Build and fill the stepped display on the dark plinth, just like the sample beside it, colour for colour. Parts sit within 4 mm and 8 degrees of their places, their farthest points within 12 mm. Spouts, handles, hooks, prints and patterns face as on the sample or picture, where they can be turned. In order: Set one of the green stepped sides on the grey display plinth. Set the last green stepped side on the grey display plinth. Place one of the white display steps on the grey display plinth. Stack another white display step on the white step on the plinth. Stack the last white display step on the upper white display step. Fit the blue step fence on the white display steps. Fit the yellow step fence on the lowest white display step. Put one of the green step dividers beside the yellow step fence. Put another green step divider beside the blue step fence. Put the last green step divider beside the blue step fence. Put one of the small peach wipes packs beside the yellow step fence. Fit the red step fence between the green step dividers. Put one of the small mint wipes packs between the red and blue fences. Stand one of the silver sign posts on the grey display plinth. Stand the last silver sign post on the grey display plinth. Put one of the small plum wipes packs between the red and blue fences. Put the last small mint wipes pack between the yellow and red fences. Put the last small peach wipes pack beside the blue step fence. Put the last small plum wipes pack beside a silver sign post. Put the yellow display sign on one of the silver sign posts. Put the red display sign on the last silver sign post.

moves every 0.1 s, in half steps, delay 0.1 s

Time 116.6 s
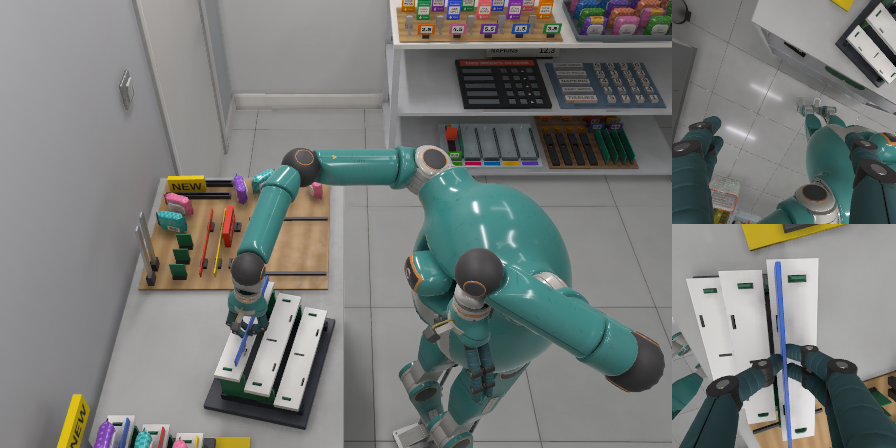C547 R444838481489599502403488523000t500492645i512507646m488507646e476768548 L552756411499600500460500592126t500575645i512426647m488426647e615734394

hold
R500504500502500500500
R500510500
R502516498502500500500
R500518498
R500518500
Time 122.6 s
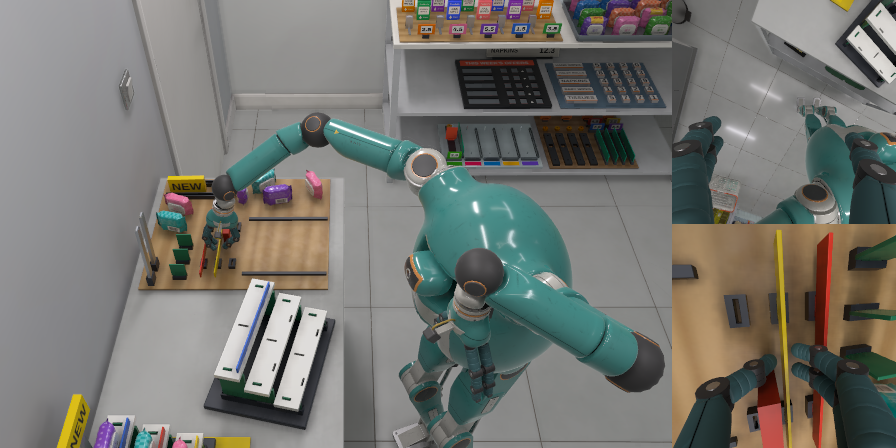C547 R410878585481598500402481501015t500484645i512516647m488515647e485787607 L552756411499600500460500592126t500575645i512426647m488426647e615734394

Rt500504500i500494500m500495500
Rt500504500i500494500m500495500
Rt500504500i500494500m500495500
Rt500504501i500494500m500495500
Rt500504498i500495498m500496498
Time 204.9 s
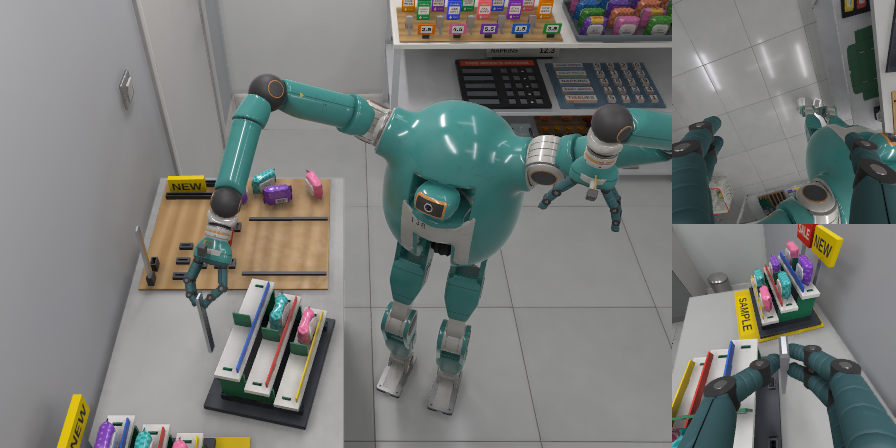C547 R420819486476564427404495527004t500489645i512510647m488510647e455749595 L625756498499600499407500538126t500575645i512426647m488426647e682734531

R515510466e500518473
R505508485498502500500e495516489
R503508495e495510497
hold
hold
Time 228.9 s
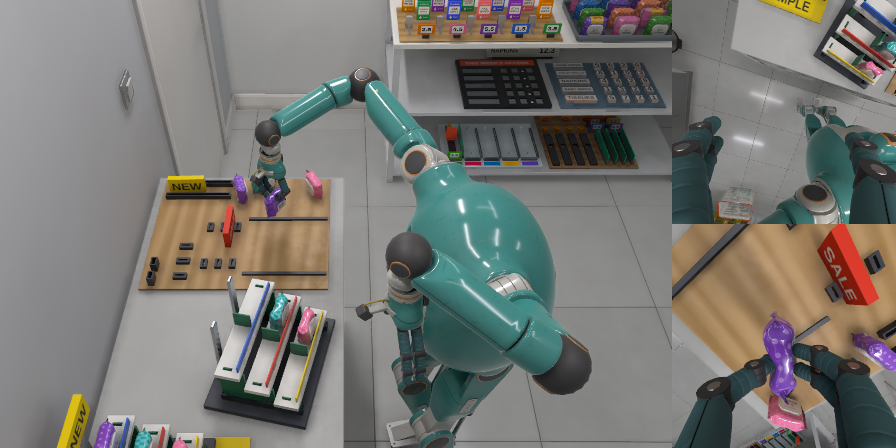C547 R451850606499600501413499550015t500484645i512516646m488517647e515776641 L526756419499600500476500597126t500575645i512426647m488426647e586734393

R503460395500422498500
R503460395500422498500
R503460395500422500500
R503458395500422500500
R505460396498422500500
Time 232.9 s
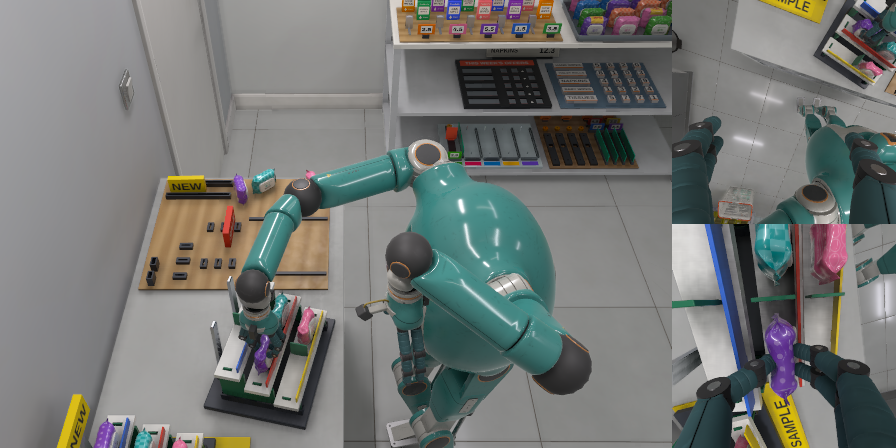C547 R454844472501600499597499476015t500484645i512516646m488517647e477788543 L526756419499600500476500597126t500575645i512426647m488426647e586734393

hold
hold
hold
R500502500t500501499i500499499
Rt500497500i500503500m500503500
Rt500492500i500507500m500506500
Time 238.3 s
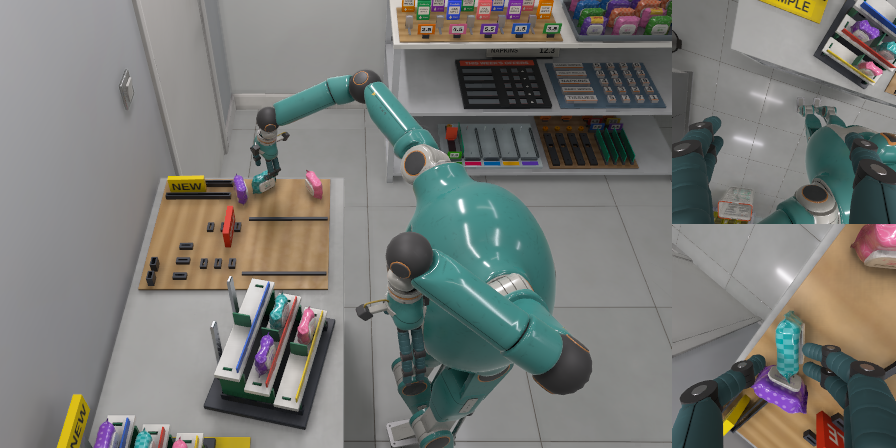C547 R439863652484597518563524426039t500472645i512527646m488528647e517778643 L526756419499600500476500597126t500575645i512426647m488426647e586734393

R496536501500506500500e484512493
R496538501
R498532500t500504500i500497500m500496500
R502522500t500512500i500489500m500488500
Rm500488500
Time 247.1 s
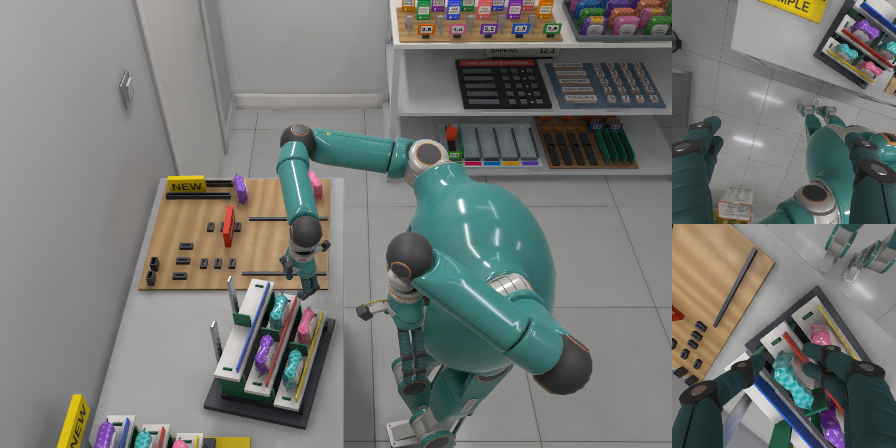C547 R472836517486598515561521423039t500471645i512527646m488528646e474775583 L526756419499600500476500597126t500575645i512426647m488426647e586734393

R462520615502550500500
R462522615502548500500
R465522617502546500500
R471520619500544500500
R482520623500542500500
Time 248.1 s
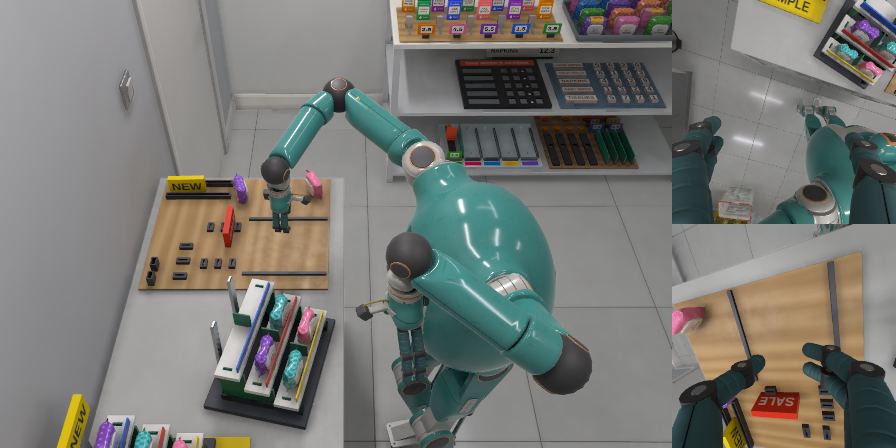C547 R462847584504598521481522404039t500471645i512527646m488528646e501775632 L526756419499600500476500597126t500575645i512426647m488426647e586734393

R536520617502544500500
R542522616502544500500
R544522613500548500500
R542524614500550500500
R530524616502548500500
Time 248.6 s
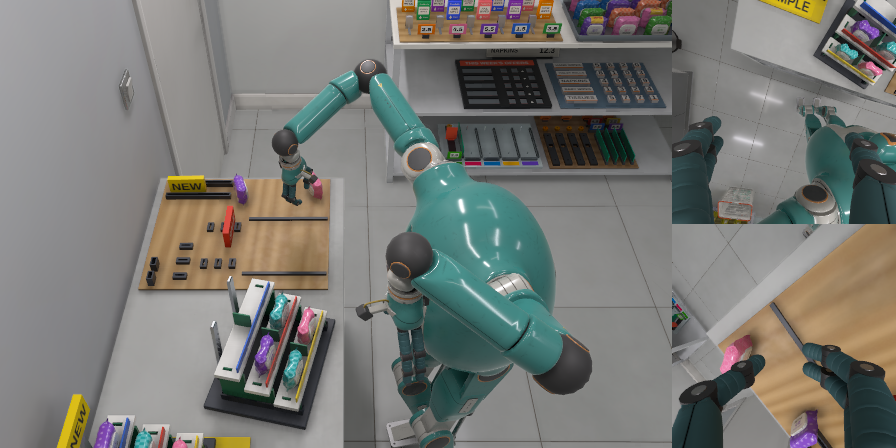C547 R472853617514597519442523422039t500471645i512527646m488528646e522769643 L526756419499600500476500597126t500575645i512426647m488426647e586734393

R519524615502546500500
R510526598500540500500
R503528577500530500500
R500524545502518500500
R500518518
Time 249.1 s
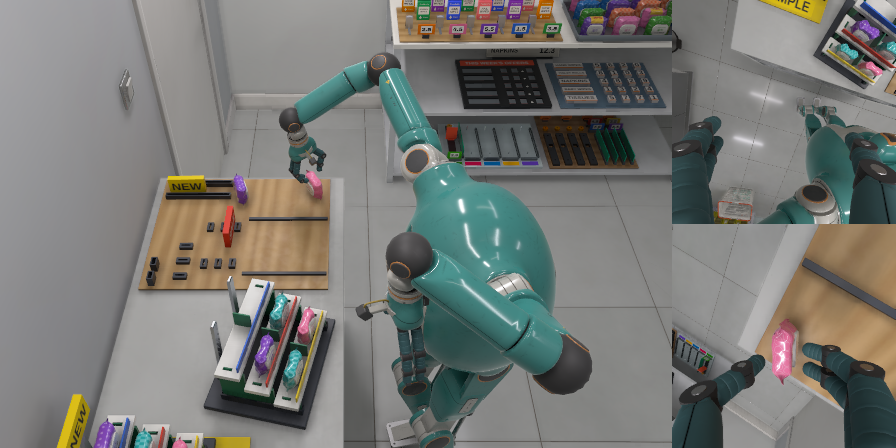C547 R477860645521597512416524451039t500471645i512527646m488528646e530766645 L526756419499600500476500597126t500575645i512426647m488426647e586734393

R499510506500502500500
hold
hold
hold
R502502500
R503506503
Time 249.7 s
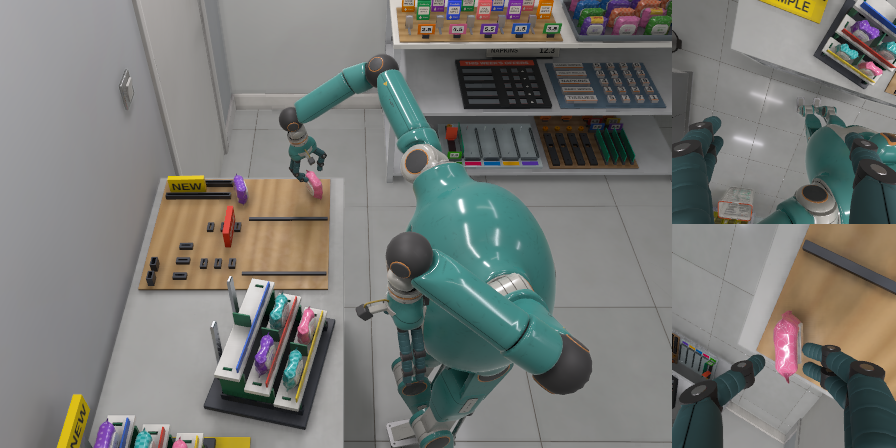C547 R477863647521597511415524454039t500471645i512527646m488528646e529767645 L526756419499600500476500597126t500575645i512426647m488426647e586734393

R504516507
R503526505
R503534503
R500538502
R500530500
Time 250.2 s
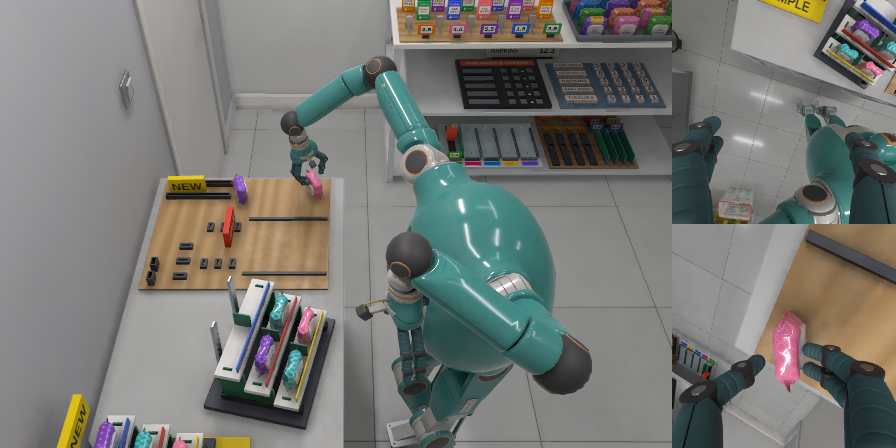C547 R478868649521597511415524454039t500471645i512527646m488528646e527769645 L526756419499600500476500597126t500575645i512426647m488426647e586734393

R500520500t500503500i500496500m500496500
R500510500t500511500i500489500m500488500
Rt500511500i500489500
R500500500t500503500i500499500m500499500
R500498500t500503499i500497499m500497499
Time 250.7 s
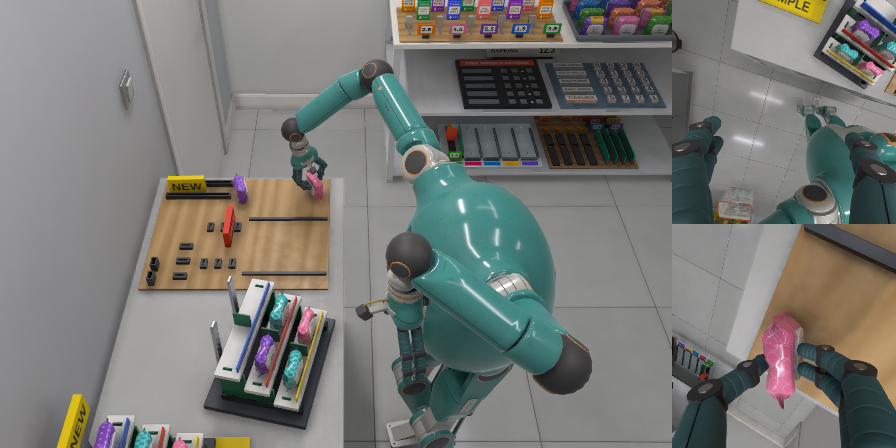C547 R478873649521597511415524454025t500478646i512520647m488520647e525771645 L526756419499600500476500597126t500575645i512426647m488426647e586734393

R500490500t500503499i500497499m500497499
R500478498500498500500
R498460490500494500500
R494446475500490500500
R488440447500480500500
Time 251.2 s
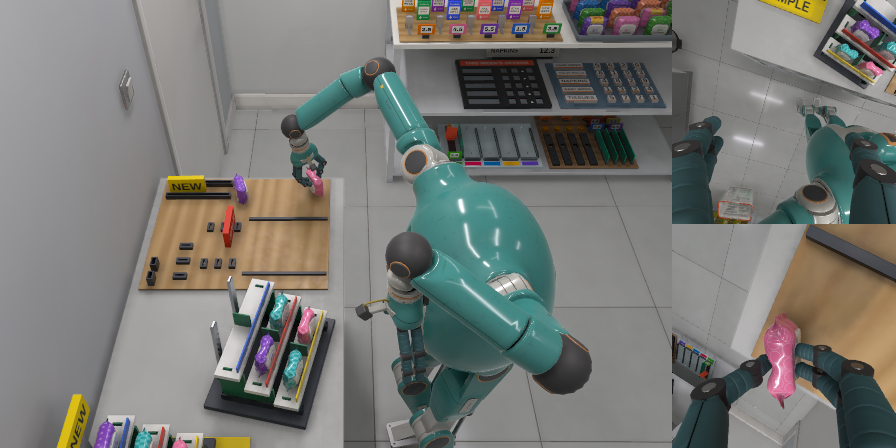C547 R478868648521597512416524452021t500480645i512519646m488519646e527769645 L526756419499600500476500597126t500575645i512426647m488426647e586734393

R484442421500470500500
R478446402500462500500
R476448391500456500500
R473450387500454500500
R471450388498456500500e453510484
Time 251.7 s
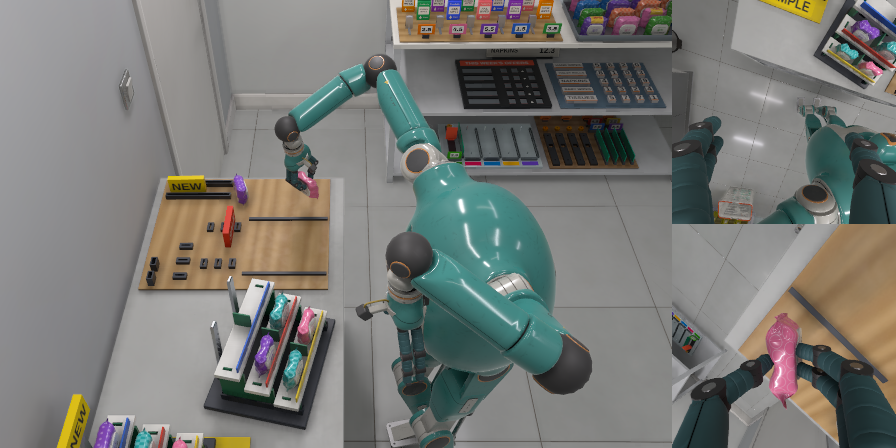C547 R473853626516597518434524429021t500481645i512518646m488518646e526767644 L526756419499600500476500597126t500575645i512426647m488426647e586734393

R469450388498456500500e441510476
R467450389500454500500e434514470
R471452390500454498500e428514461
R473450389498456500500e428508453
R479452388498456500500e429504446
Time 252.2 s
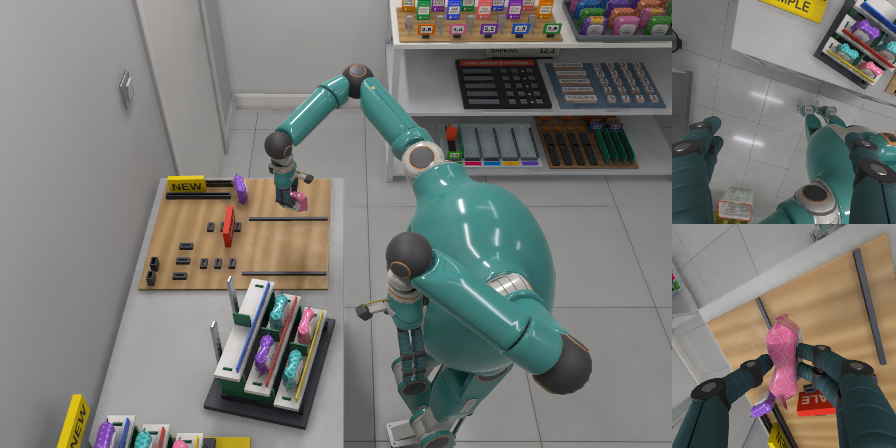C547 R464839595506597522470523407021t500481645i512518646m488518646e510770637 L526755419499600500476500597126t500575645i512426647m488426647e586734393

R482450385500456500500
R482450385500456500500
R481452387498456498500
R477450388498454498500
R477450388498454500500e452470412
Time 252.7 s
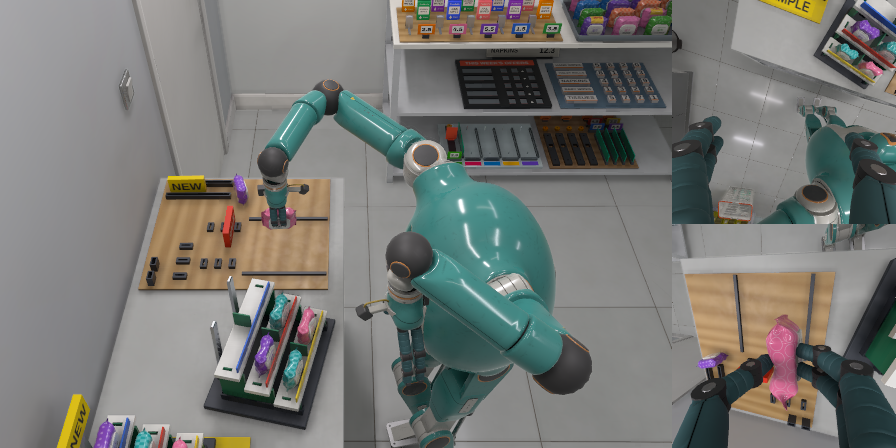C547 R458825564497597522511522403021t500481645i512518646m488518646e490771619 L526756419499600500476500597126t500575645i512426647m488426647e586734393

R477450388498456500500e463452408
R475450389498456500500e471452406
R475456387500454500500e472468404
R475460387498454500500e476480401
R474472385498454500500e482490400
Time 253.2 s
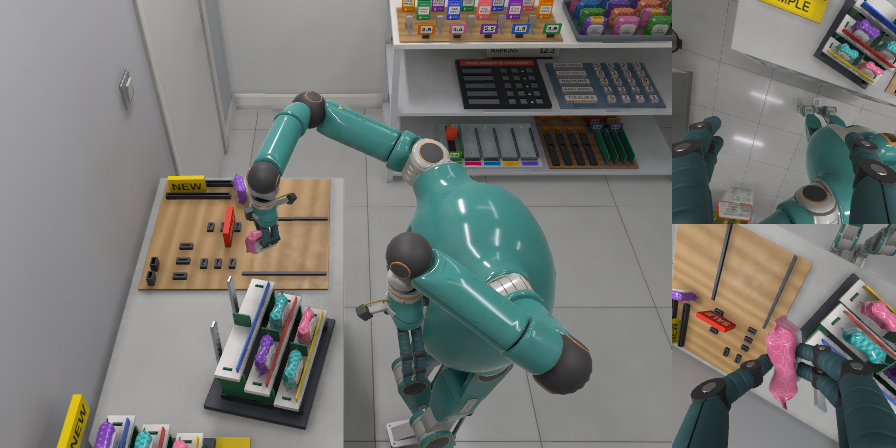C547 R451812532489598518552521417021t500481645i512518646m488518646e479761593 L526756419499600500476500597126t500575645i512426647m488426647e586734393

R474480383498452500500
R473490381498450500500
R473496381498450500500
R471500381498452502500
R473504387498454502500
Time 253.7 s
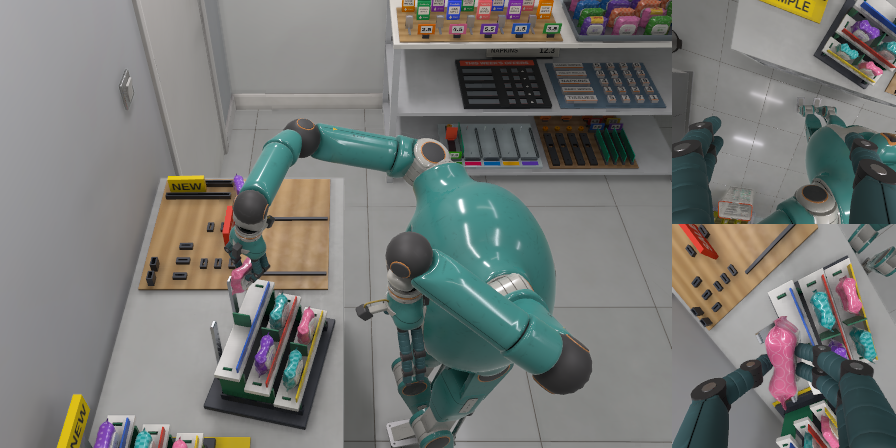C547 R443807499483598510584520449021t500481645i512518646m488518646e476761563 L526756419499600500476500597126t500575645i512426647m488426647e586734393

R479516406498462500500
R482528430498472500500
R487546462498482502500e505520466
R495560485500492502500e495524495
R497562497e491530504
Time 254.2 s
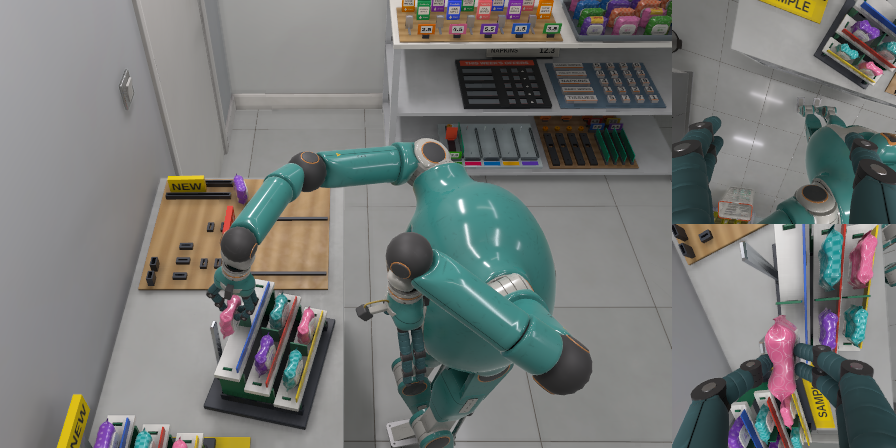C547 R438814477481598504595520477021t500481645i512518646m488518646e480766542 L526756419499600500476500597126t500575645i512426647m488426647e586734393

R498560500e490532508
R500540500e494520508
R500528500e497514505
R500510500
hold
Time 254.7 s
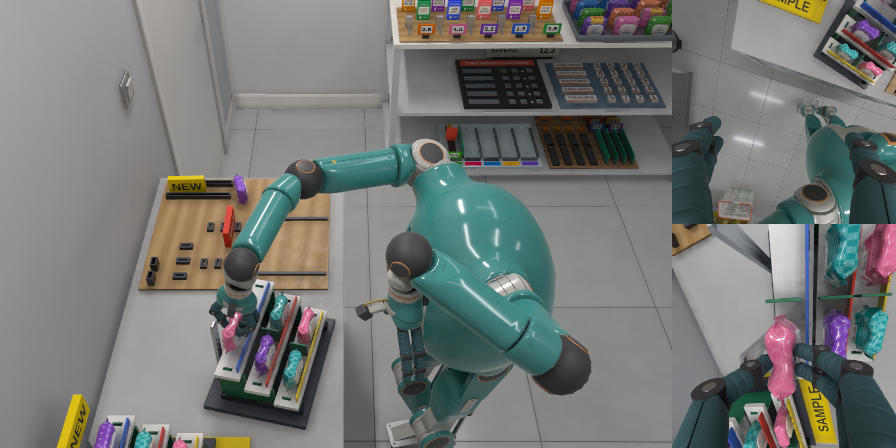C547 R437827476480598504595520478021t500481645i512518646m488518646e478773543 L526756419499600500476500597126t500575645i512426647m488426647e586734393

hold
R502504502500498500500
R502510502
R502518500500498500500
R502522500
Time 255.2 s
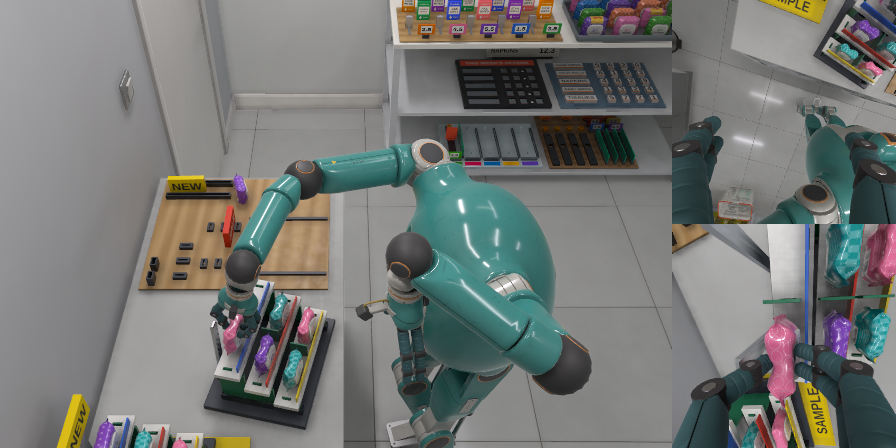C547 R438829476480598504596520479021t500481645i512518646m488518646e478773543 L526756419499600500476500597126t500575645i512426647m488426647e586734393

R500524500
R500524500
R500520500
R500512500
R500504500
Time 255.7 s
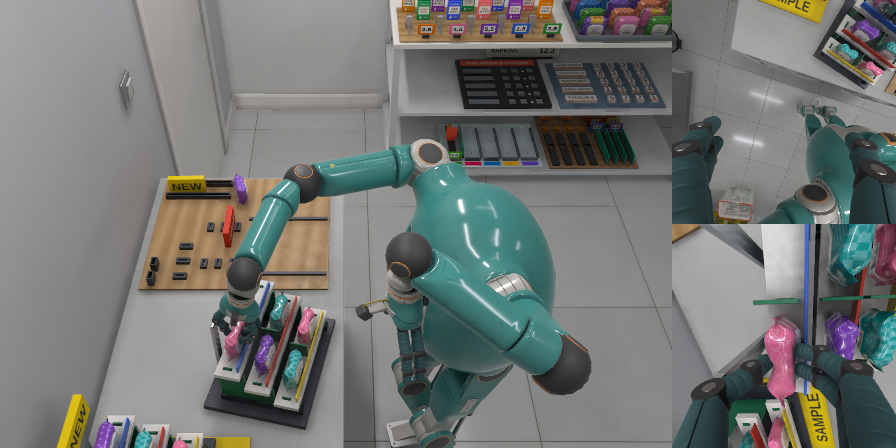C547 R438835476480598504596520479021t500481645i512518646m488518646e477777544 L526756419499600500476500597126t500575645i512426647m488426647e586734393

hold
hold
R500502500t500499500i500501500m500501500
Rt500492501i500509501m500509501
R500500500t500483501i500517501m500517501
Rt500481500i500519500m500519500
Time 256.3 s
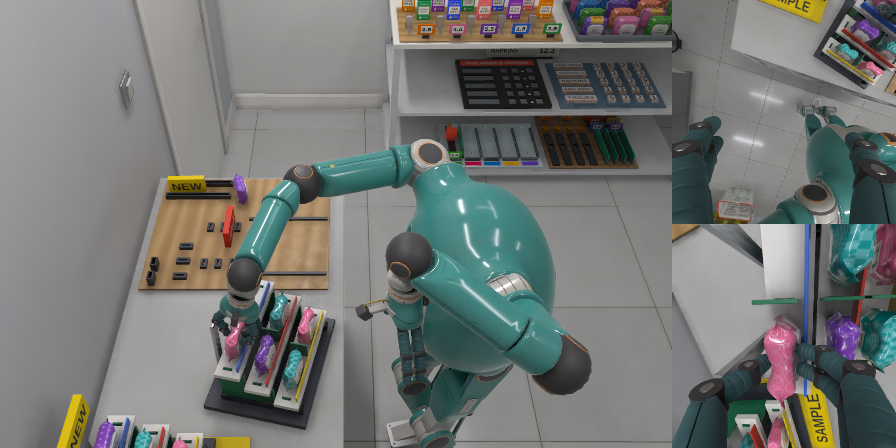C547 R438836476480598504596520479030t500476646i512523647m488523647e477777544 L526756419499600500476500597126t500575645i512426647m488426647e586734393

hold
hold
hold
hold
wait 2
R500490500
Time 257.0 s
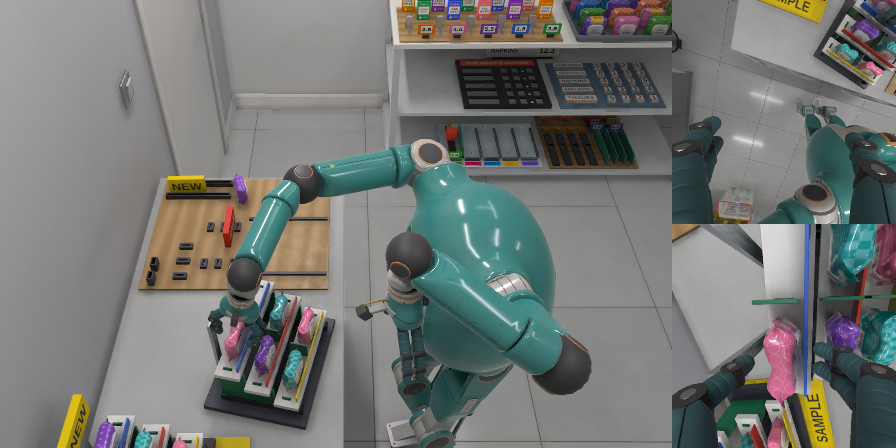C547 R438836476480598504596520479063t500460645i512539646m488539647e477777544 L526756419499600500476500597126t500575645i512426647m488426647e586734393

R500476500
R500456502
R501442506500502498500t500504500i500496500m500496500
R499440521499510496500t500512500i500489500m500489500
R496448544499520496500t500503500i500498500m500497500
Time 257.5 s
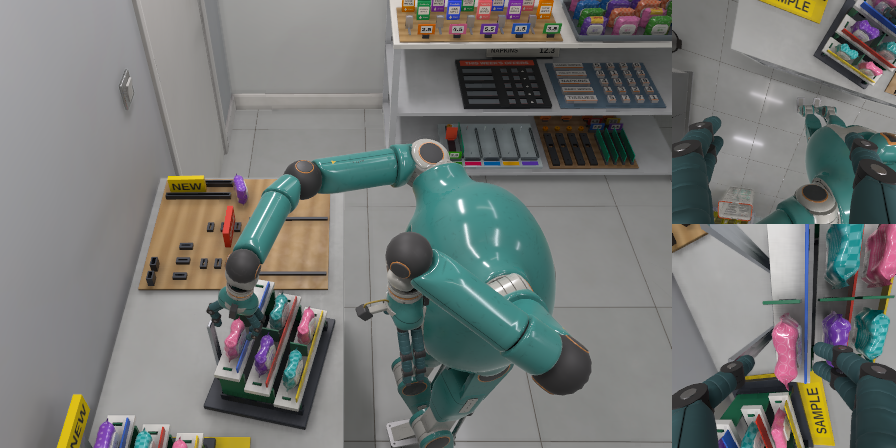C547 R438827477481598504596520479061t500460645i512539646m488539647e477773544 L526756419499600500476500597126t500575645i512426647m488426647e586734393

R490462576499534494500t500502500i500498500m500498500e489474562
R486476602496546491500t500504500i500495500m500495500e486480585
R485484618493552489500t500505500i500495500m500495500
R487490624493554489500t500505500i500495500m500495500
R485494624493556489500m500497499
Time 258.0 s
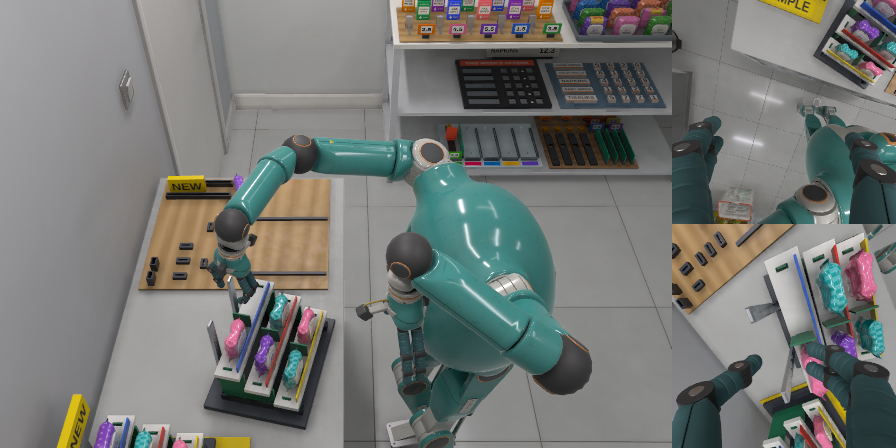C547 R435817499489599505584512447044t500469646i512530647m488530647e475768563 L526756419499600500476500597126t500575645i512426647m488426647e586734393

R485498624492556492500t500503499i500497499m500497499
R487504624492556492500t500501500i500499500m500499500e514502608
R487514624492556492500e521504602
R486526622490554494500t500499500e527512601
R485532618489554496500t500499500e534516597
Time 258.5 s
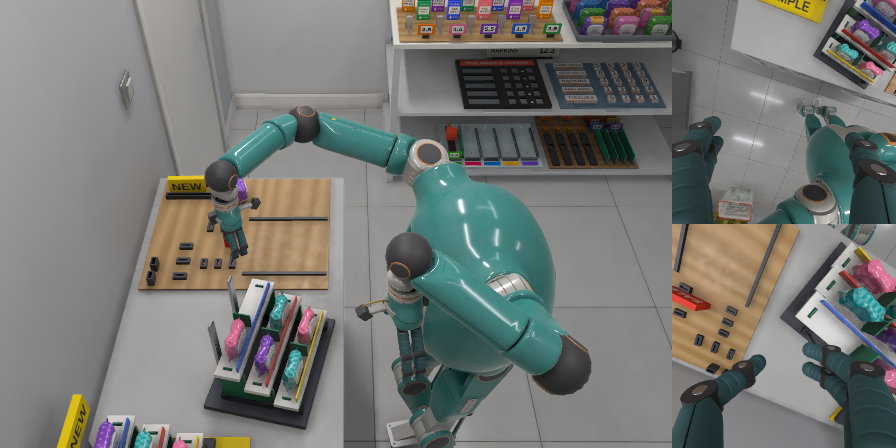C547 R432818534499600501544501410039t500472645i512528646m488527646e477769592 L526756419499600500476500597126t500575645i512426647m488426647e586734393

R485540618489554496500e539518590
R486540620489552498500
R488544620490552500500
R487542618490552500500
R487540618490552502500
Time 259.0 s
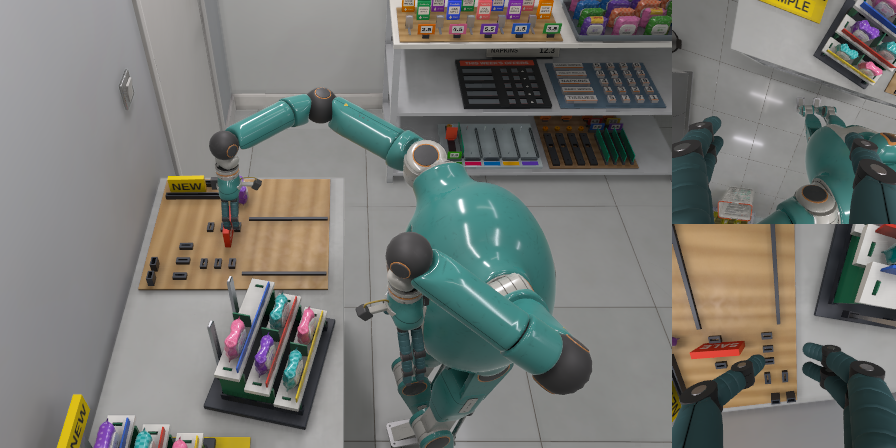C547 R428829567499600490494490401040t500471645i512528647m488527647e488774617 L526756419499600500476500597126t500575645i512426647m488426647e586734393

R487542618490554502500
R489542617491554504500e552498550
R488542620491552506500
R488540620491552506500
R489542617491554506500
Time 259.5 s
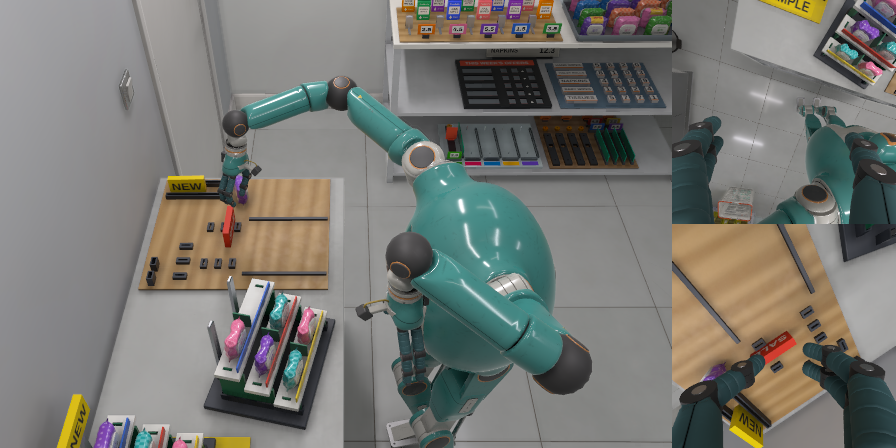C547 R425840599489598484447480417040t500471645i512528647m488527647e502776632 L526756419499600500476500597126t500575645i512426647m488426647e586734393

R489542617492554508500
R489542615494552510500
R488542611494550510500
R491544605496548509500
R494546581498538509500
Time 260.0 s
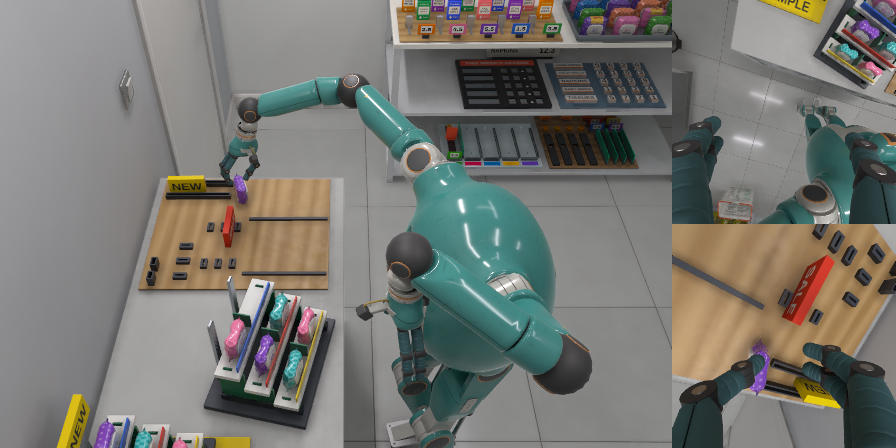C547 R422852632474595486416470455040t500471645i512528647m488527647e509779639 L526756419499600500476500597126t500575645i512426647m488426647e586734393

R494544555499524506500
R496536528500512502500e493512495
R498524509
R498510500500502502500
hold
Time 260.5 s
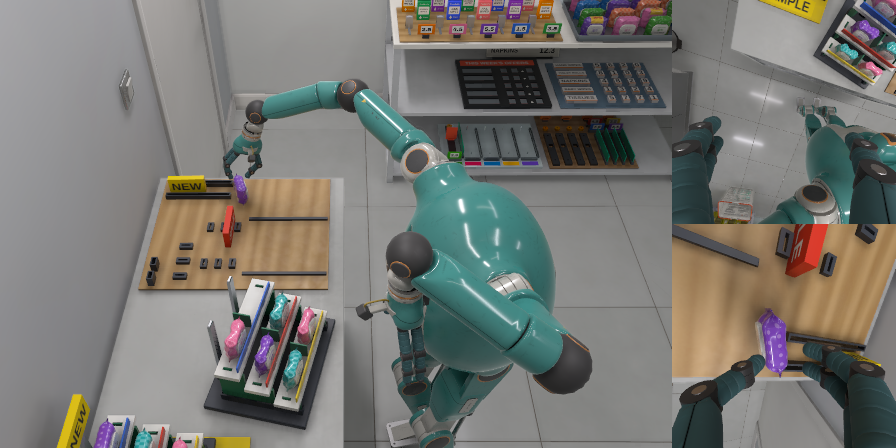C547 R420862645467594491410466474040t500471645i512528647m488527647e509783639 L526756419499600500476500597126t500575645i512426647m488426647e587734393

hold
hold
R500510498
R499520496
R498534498
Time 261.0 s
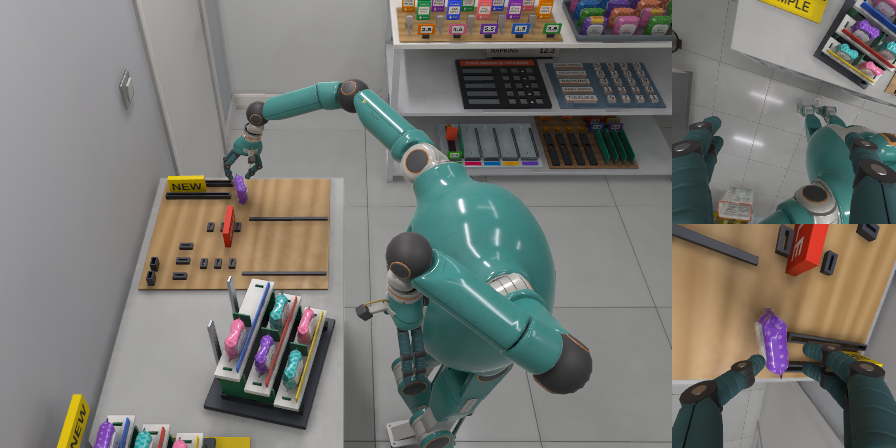C547 R420863645467594491410466474040t500471645i512528647m488527647e509783639 L526756419499600500476500597126t500575645i512426647m488426647e586734393

R498542500
R500540498
R500526500t500504500i500496500m500496500
R500512500t500512500i500488500m500488500
Ri500488500m500488500
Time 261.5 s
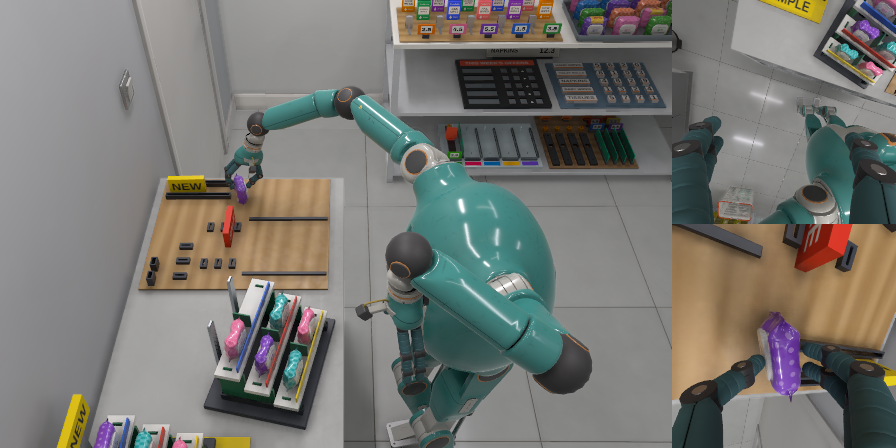C547 R420873645467594491410466474038t500472645i512527647m488527647e507788638 L526756419499600500476500597126t500575645i512426647m488426647e586734393

Rt500502500i500498500m500498500
Rt500504499i500497499m500496499
R500490500t500505499i500497499m500496499
R500476500
R499454496
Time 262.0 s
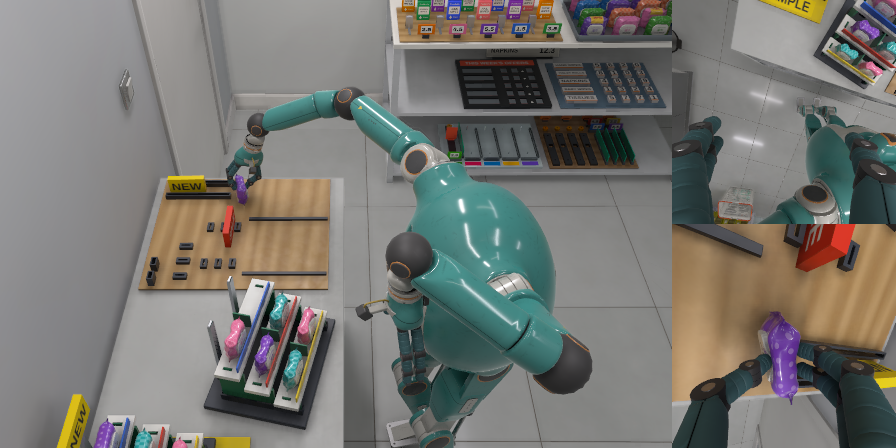C547 R420872644467594491410466474022t500480646i512519647m488518647e507788638 L526756419499600500476500597126t500575645i512426647m488426647e586734393

R502434489500502500500i500497499
R502418473500508500500
R502412452500512498500t500503499
R500416428500520498500i500498500
R500426410500526500500
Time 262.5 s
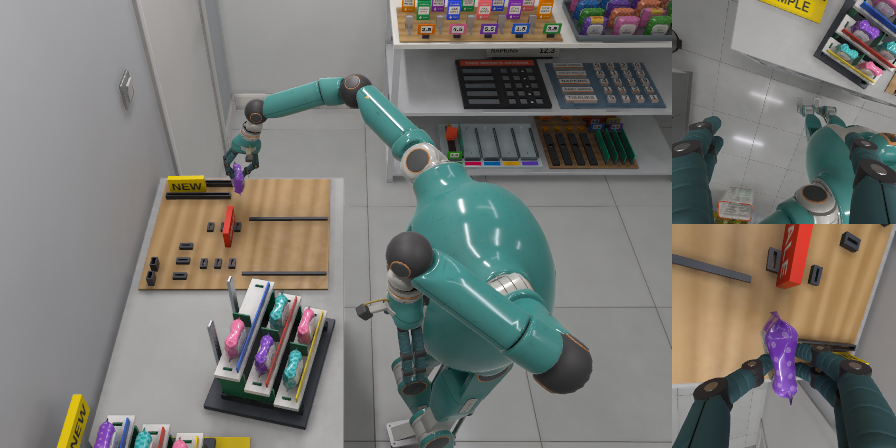C547 R420854638467594493408466479018t500481646i512517646m488517647e511778640 L526756419499600500476500597126t500575645i512426647m488426647e586734393

R501434395500528500500
R500438389498530498500e482476484
R499442387498532498500t500503499m500498499
R499442387500532500500
R501440387500532500500
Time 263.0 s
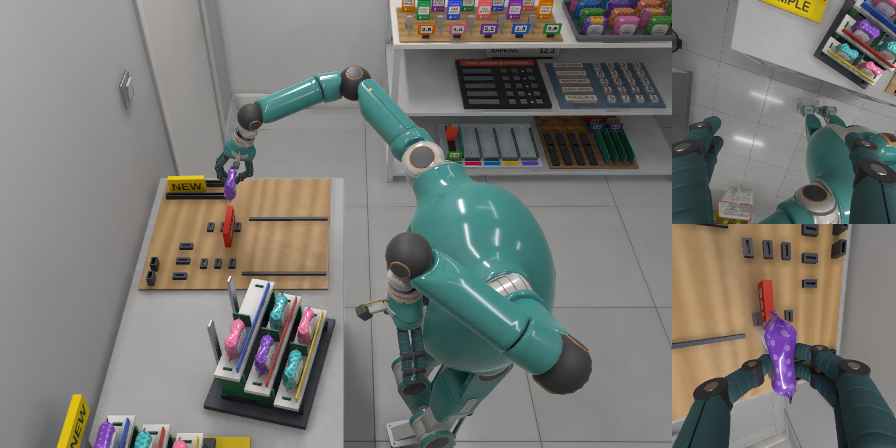C547 R420836610466594502406466504018t500482646i512516646m488516646e509771637 L526756419499600500476500597126t500575645i512426647m488426647e586734393

R501442387498532498500
R501446393498530498500
R499452406500526500500
R499462431500518500500
R501476457500512500500
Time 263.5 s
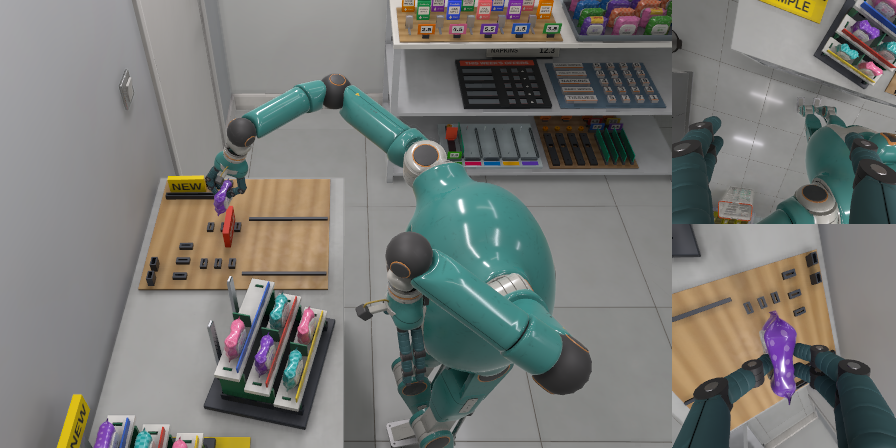C547 R420820581467594511411465530017t500482646i512516646m488516646e495769624 L526756419499600500476500597126t500575645i512426647m488426647e586734393

R502490481
R501498496
hold
hold
hold
B498497504
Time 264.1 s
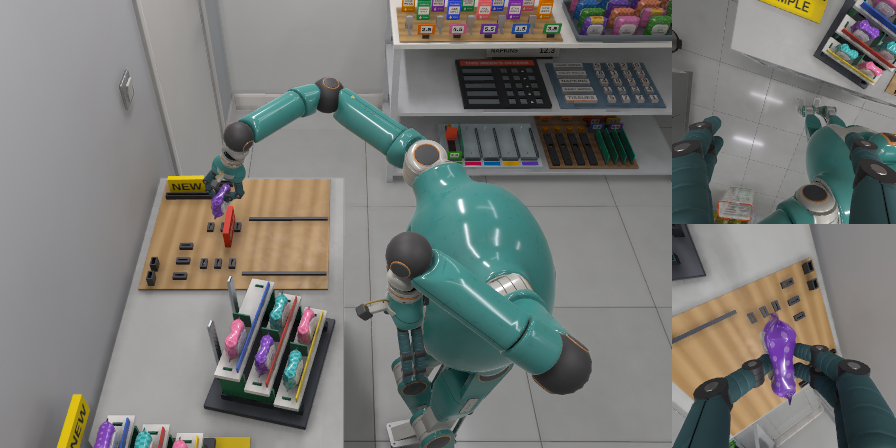C547 R420817575468594513413465534017t500482645i512516646m488516646e492769620 L526756419499600500476500597126t500575645i512426647m488426647e586734393

B495493512
B491489521
B488484528
B485479535
B483475543
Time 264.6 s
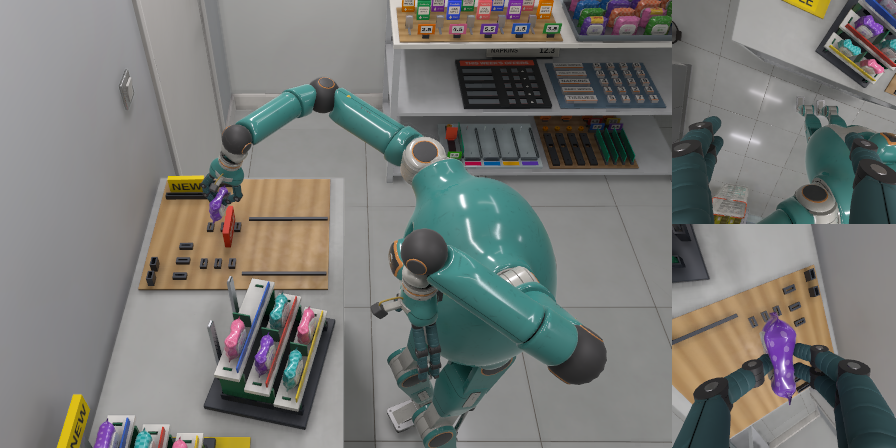C547 R419817572467594511411465529017t500482645i512516646m488516646e488769621 L534756422499600500470500595126t500575645i512426647m488426647e595734399

B480472549
B478469554
B477466558
B475464562
B474463564
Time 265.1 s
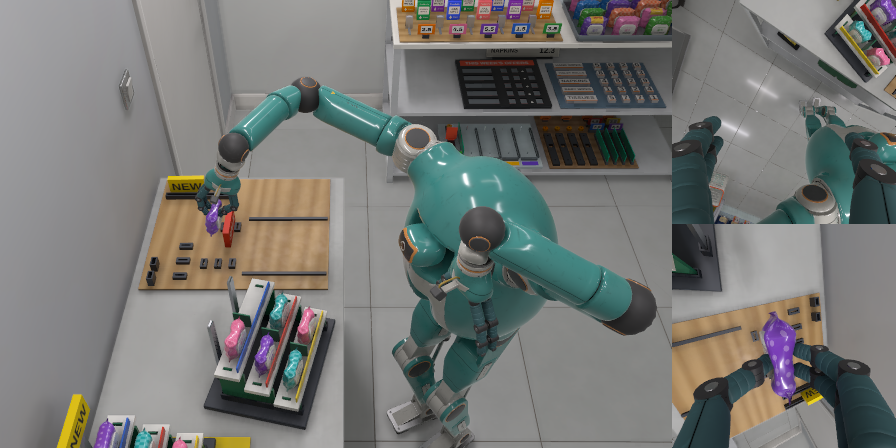C547 R417817559466594505407465512017t500482645i512516646m488516646e475769621 L559756435499600500452499588126t500575645i512426647m488426647e623734424

B474462565
B474462565
B475462565
B476463563
B476465559
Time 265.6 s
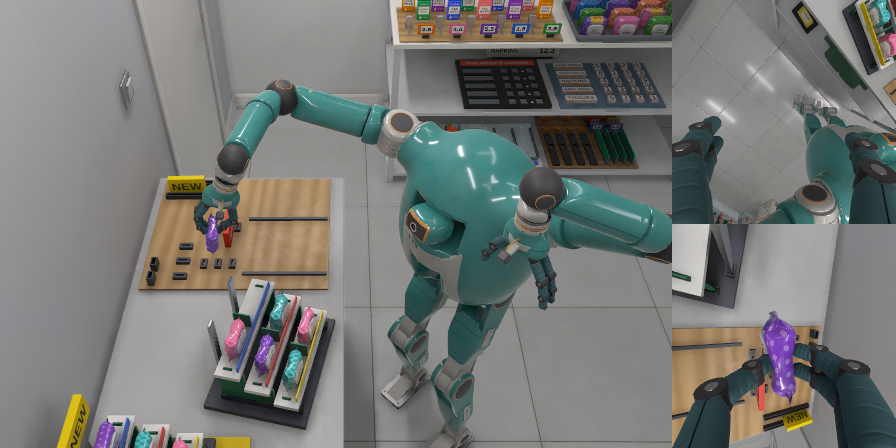C547 R418817544466594496407465488017t500482645i512516646m488516646e459769617 L586756458499600500432500573126t500575645i512426647m488426647e651734464

B477468555
B480471550
B482475545
B485479538
B487483531
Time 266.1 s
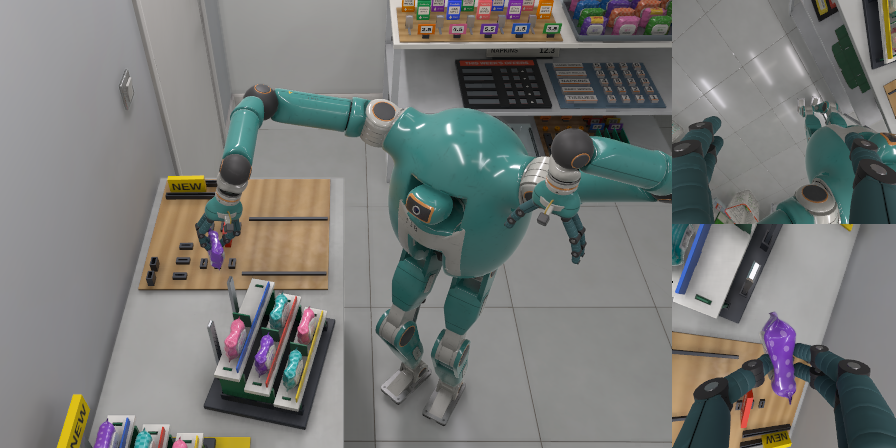C547 R421817531467594489411465469017t500482645i512516646m488516646e446769612 L604755482499600499418500558126t500575645i512426647m488426647e666734501

B490487523
B494491515
hold
hold
R501500496
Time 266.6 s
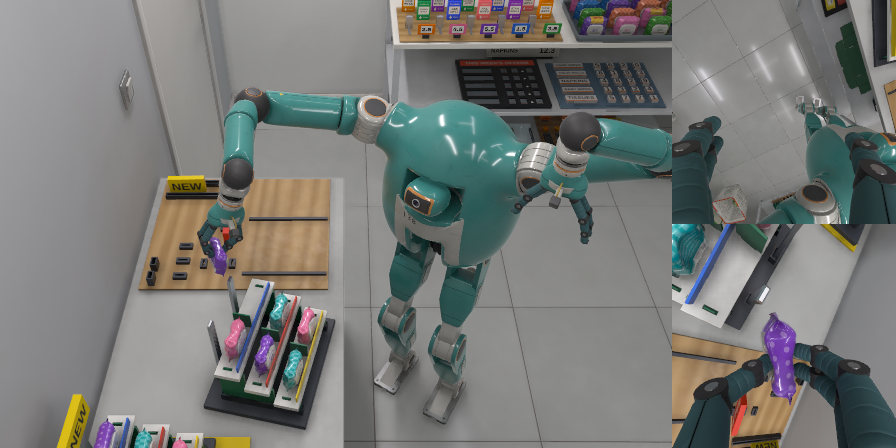C547 R423817527468594486414465462017t500482645i512516646m488516646e442769609 L609755492499600499414500551126t500575645i512426647m488426647e670734515

hold
hold
hold
hold
hold
